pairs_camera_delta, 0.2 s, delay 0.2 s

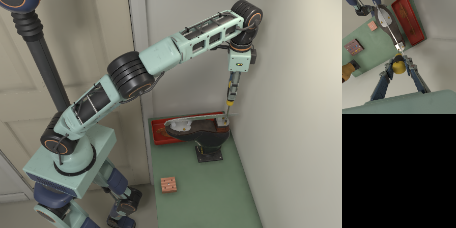R 211 -82 975, 3 65 76, 12 -76 64, 32. Base. Camera 1891, 0 -65 -76

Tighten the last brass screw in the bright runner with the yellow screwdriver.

position x=+0 y=-1 z=+0 rotation rx=+0.0 ry=+0.1 rz=+0.1 grip=-31 | base forward=+0 left=+0 turn_left=+0.0
